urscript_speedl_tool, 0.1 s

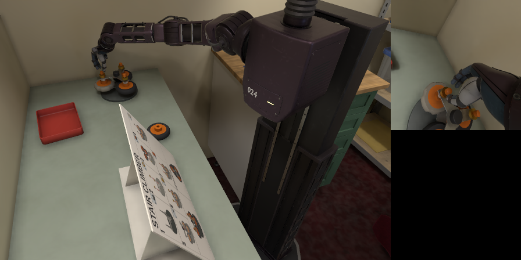R -394 610 1116, 0 100 0, -76 0 65, 23, tips 13 21 104, 20 57 105, 6 57 105, -8 34 55, -18 32 50. Base. Camera 746, 2 65 76, 100 -2 0

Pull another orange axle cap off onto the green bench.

speedl(in_tool([0.005, -0.001, 0.041, 0.00, 0.00, 0.00]), a=5)
rq_move(183)
set_thumb([0.000, 0.000, 0.000])
set_index([0.000, 0.000, 0.000])
set_middle([0.000, 0.000, 0.000])
set_ring([0.000, 0.000, 0.000])
set_little([0.000, 0.000, 0.000])
set_base([0.000, 0.000, 0.00])
